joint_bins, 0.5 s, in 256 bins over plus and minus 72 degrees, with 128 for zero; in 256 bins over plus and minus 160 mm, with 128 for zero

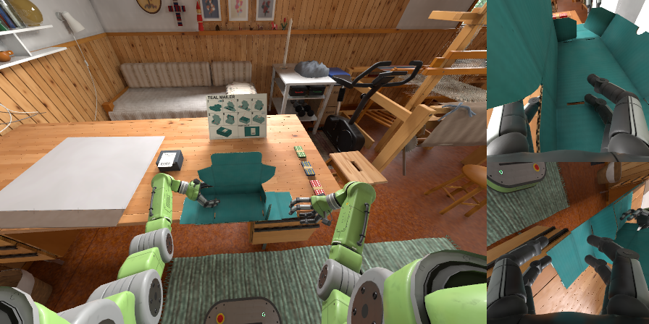R joints 35 -20 70 51 106 -153 -30, 437 -266 910, 12 66 -74, 26 70 66, 59, tips 18 -37 146, 18 38 147, -18 36 147, -18 -36 147. L joints 14 25 17 43 107 -127 27, 571 93 889, -3 -89 -45, -99 8 -11, 58, tips 18 37 147, 18 -37 146, -18 -37 147, -18 37 147. Torso joints 721. Base. Head -4 45. Camera 109 -7 1576, 71 -5 -71, -7 -100 0

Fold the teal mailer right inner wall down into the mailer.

123 134 106 140 111 146 106 119 128 128 128 128 128 128 128 128 128 128 128 128 128 128 128 128 128 128 128 110 128 128 128 128 128 128 128 128 128 128 128 128 128 128 128 128 128 128
